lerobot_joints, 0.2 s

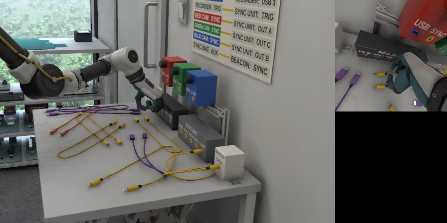R joints 31 19 67 -5 -76 64, 557 -448 39, 8 18 -98, 39 -91 -14, 7, tips 18 31 107, 18 62 108, 6 44 74, -10 41 66, -21 39 60. Torso joints 378. Base. Camera -650 -1069 494, 87 39 -31, 42 -91 3
{"j1.pos": 30.6, "j2.pos": 18.9, "j3.pos": 66.9, "j4.pos": -5.3, "j5.pos": -76.1, "j6.pos": 64.0, "grip.pos": 7, "thumb_x.pos": 17.6, "thumb_y.pos": 31.2, "thumb_z.pos": 106.6, "index_x.pos": 17.9, "index_y.pos": 62.0, "index_z.pos": 107.6, "middle_x.pos": 6.4, "middle_y.pos": 43.7, "middle_z.pos": 74.3, "ring_x.pos": -9.9, "ring_y.pos": 40.5, "ring_z.pos": 65.6, "little_x.pos": -21.4, "little_y.pos": 38.9, "little_z.pos": 59.8, "t1.pos": 377.6, "forward.pos": 0.0, "left.pos": 0.0, "turn_left.pos": 0.0}

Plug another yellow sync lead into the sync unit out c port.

{"j1.pos": 30.7, "j2.pos": 18.7, "j3.pos": 65.3, "j4.pos": -5.4, "j5.pos": -74.7, "j6.pos": 64.1, "grip.pos": 7, "thumb_x.pos": 17.7, "thumb_y.pos": 31.0, "thumb_z.pos": 106.7, "index_x.pos": 17.9, "index_y.pos": 62.7, "index_z.pos": 108.5, "middle_x.pos": 6.4, "middle_y.pos": 43.7, "middle_z.pos": 74.5, "ring_x.pos": -9.9, "ring_y.pos": 40.6, "ring_z.pos": 64.9, "little_x.pos": -20.8, "little_y.pos": 39.0, "little_z.pos": 59.2, "t1.pos": 377.6, "forward.pos": 0.0, "left.pos": -0.1, "turn_left.pos": 0.0}
